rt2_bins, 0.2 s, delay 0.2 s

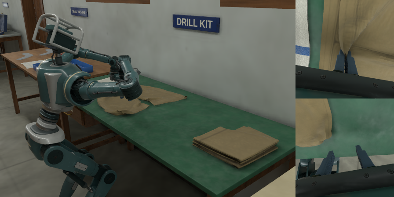R 290 -253 940, -3 0 -100, 17 -99 0, 55. L 504 195 832, 8 0 -100, -1 -100 0, 4. Base. Camera -539 -1602 1519, 55 76 -35, 80 -60 -4

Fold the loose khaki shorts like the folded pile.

0 128 128 128 128 128 128 129 128 133 127 128 128 128 255 128 128 128
